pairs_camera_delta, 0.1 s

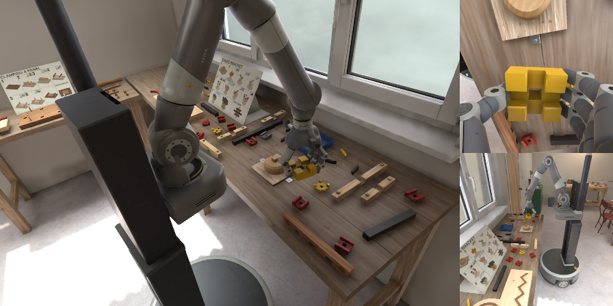R 257 51 964, 13 80 58, 93 -30 20, 72, tips 0 -50 176, 30 45 178, 0 45 178, -30 45 178. Base. Camera 754, -11 -81 -58

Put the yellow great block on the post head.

position x=-23 y=-29 z=+34 rotation rx=-0.2 ry=-3.5 rz=-2.0 grip=-15 thumb thumb_x=+0 thumb_y=+25 thumb_z=-5 index index_x=+0 index_y=-15 index_z=-2 middle middle_x=+0 middle_y=-15 middle_z=-2 ring ring_x=+0 ring_y=-15 ring_z=-2 | base forward=+0 left=+0 turn_left=+0.0
